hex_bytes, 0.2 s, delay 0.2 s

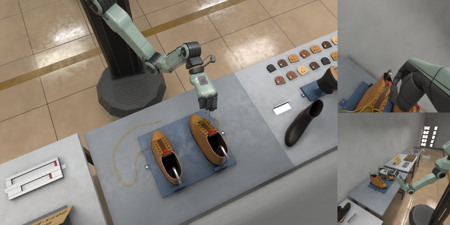R 156 1002 440, 8 86 -51, 32 -50 -80, 0, tips 23 48 129, 25 63 131, 8 54 76, -13 52 68. Camera 1236, -2 92 39, 100 2 0

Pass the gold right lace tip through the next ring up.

8367F880E80C81E7BDFFF800800800800800800800800800800800800
